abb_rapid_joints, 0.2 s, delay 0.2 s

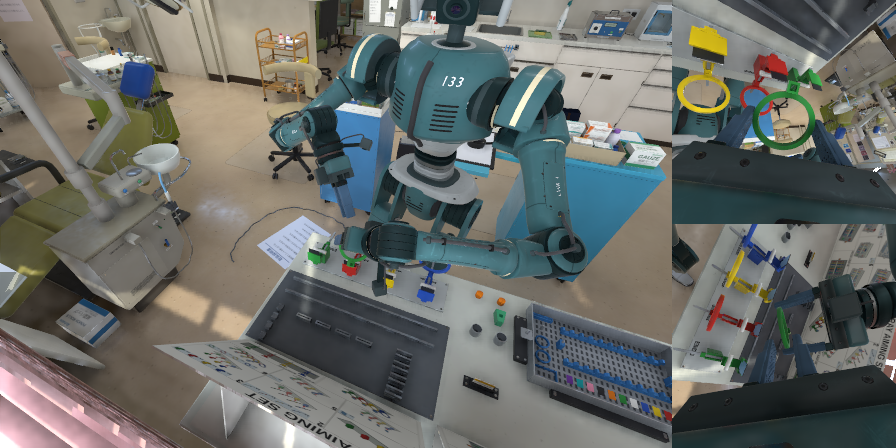R joints 53 26 -51 119 66 -84 -79, 412 16 1072, 19 58 -79, 39 69 61, 24. L joints 55 35 -55 92 102 -85 85, 432 62 1010, -28 -63 -72, 65 -68 34, 79. Torso joints 473. Base. Camera 813 362 1533, -53 -50 -69, -69 73 0
T_ROB_R: MoveAbsJ [53.1,26.1,-51.1,118.6,65.7,-83.5,-78.9], vmax, fine, tool0;
T_ROB_R: g_MoveTo 24.5;
T_ROB_L: MoveAbsJ [54.6,34.8,-55.2,92.4,102.0,-84.6,84.9], vmax, fine, tool0;
T_ROB_L: g_MoveTo 78.7;
Set_torso [473.4];
Set_base [0.0,0.0,0.0];

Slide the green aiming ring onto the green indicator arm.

T_ROB_R: MoveAbsJ [53.1,26.1,-51.0,118.6,65.7,-83.5,-79.0], vmax, fine, tool0;
T_ROB_L: MoveAbsJ [54.5,34.5,-54.6,92.3,103.1,-84.6,85.5], vmax, fine, tool0;
T_ROB_L: g_MoveTo 69.3;
